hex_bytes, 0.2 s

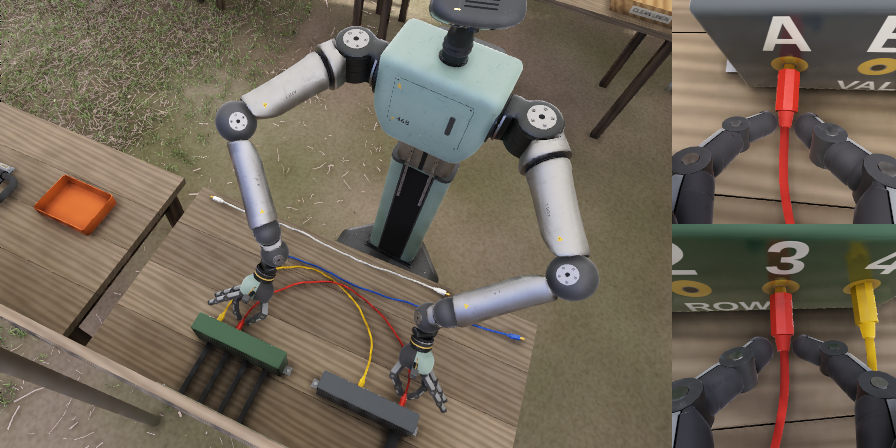R -190 1253 409, -38 75 -54, -90 -17 40, 12, tips 0 -16 145, 23 102 129, 0 13 147, -23 103 129. L 267 1253 209, -16 73 -66, -91 15 39, 10, tips 0 16 145, 23 -102 129, 0 -12 147, -23 -99 132. Base. Camera 2148, 5 86 50, 100 -6 0

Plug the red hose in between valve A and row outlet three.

800803806800800800F818008248018008008008007D87FF800800800800800800800800800FC38007D880280080080080082A801800800800800800800
